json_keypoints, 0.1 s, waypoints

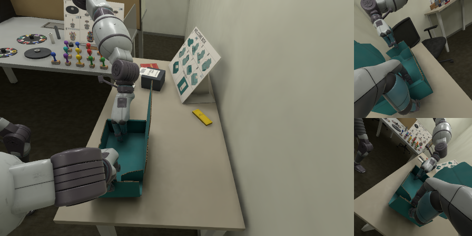R 745 -360 845, 14 -3 -99, -5 100 -4, 0, tips 23 50 151, 27 67 153, 9 55 79. L 717 -88 771, 1 -4 -100, -9 100 -4, 30, tips 21 -24 153, 21 -94 154, 9 -55 82. Base. Camera 872 -649 1384, 9 74 -67, 99 -2 11
{"right": {"points": [728.8, -356.3, 963.8, 745.6, -369.9, 845.4, 744.6, -350.0, 844.6], "thumb": [23.0, 49.7, 151.0], "index": [26.9, 67.0, 152.6], "middle": [8.8, 55.5, 78.9]}, "left": {"points": [716.3, -83.3, 891.3, 715.1, -62.8, 770.4, 719.7, -112.8, 772.3], "thumb": [21.0, -23.7, 152.7], "index": [21.5, -94.0, 154.0], "middle": [8.6, -54.6, 82.3]}, "base": [0.0, 0.0, 0.000]}

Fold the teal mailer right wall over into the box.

{"right": {"points": [730.8, -326.1, 984.8, 747.4, -341.7, 866.5, 746.2, -321.7, 865.4], "thumb": [24.4, 67.3, 143.4], "index": [29.0, 47.0, 143.6]}, "left": {"points": [715.1, -84.4, 872.9, 714.2, -67.2, 752.9, 717.4, -101.7, 752.9], "thumb": [22.1, -31.7, 152.8], "index": [22.5, -87.0, 154.0], "middle": [8.6, -55.6, 80.8]}, "base": [-0.2, -0.3, 0.001]}
